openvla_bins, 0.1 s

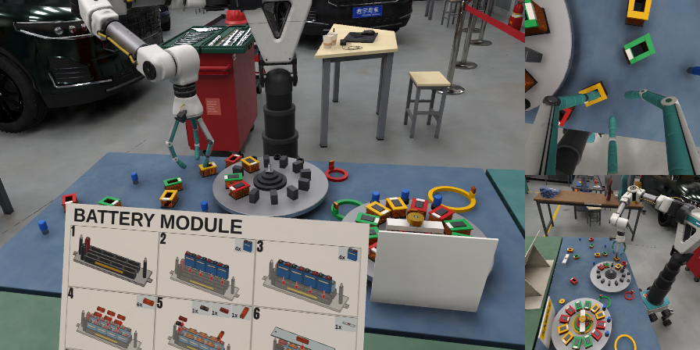R -196 -39 1182, 4 87 49, -86 -22 47, 56, tips 0 -35 200, 29 17 199, -29 17 199. Base. Camera 573, -4 -87 -49

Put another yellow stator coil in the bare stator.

134 125 121 128 130 129 81 128 128 128 128 128 128 128 128 128 128 128 128
